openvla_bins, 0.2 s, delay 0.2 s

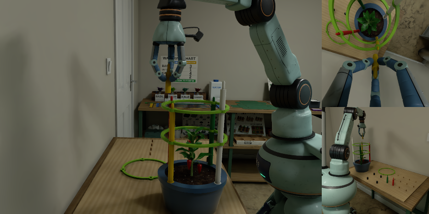R 21 -85 767, -2 98 19, -19 18 -97, 11, tips 0 -13 146, 12 7 145, -11 6 146. Base. Camera 1257, 2 -98 -19

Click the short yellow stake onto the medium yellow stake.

128 130 128 127 128 128 0 128 128 128 128 128 128 128 128 128 128 128 128
